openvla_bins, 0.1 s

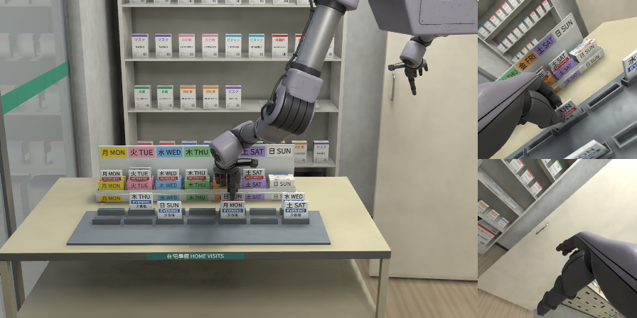R 674 -292 2266, 30 74 60, 16 -66 74, 96, tips 15 -12 123, 26 105 124, 5 106 125, -16 106 122, -40 102 103. L -18 108 1767, 0 92 40, -4 40 -91, 3, tips 15 -38 125, 21 -57 125, 5 -56 126, -11 -40 66, -27 -38 59. Base. Camera 700, 0 -95 -30

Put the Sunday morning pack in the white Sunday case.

128 128 128 128 128 128 255 128 128 128 128 128 128 128 128 128 128 128 128 128 128 128 128 128 128 128 128 128 0 128 128 128 128 127 128 128 127 128 128 128 128 128 128 128 128 128 128
